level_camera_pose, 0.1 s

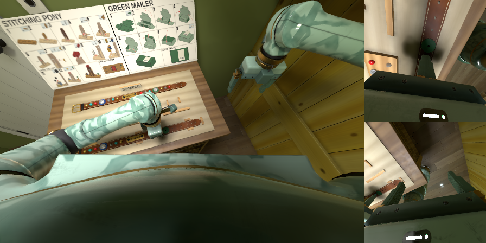R 242 370 299, 0 100 -1, 100 0 -1, 110. L -108 516 183, 0 100 1, 27 1 -96, 0. Base. Camera 1398, 0 91 40, 100 0 0
R560593325500600499600500499110 L473629296500600501527501404000 B500500500

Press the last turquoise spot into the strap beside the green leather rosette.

L473628296500600500527500404000
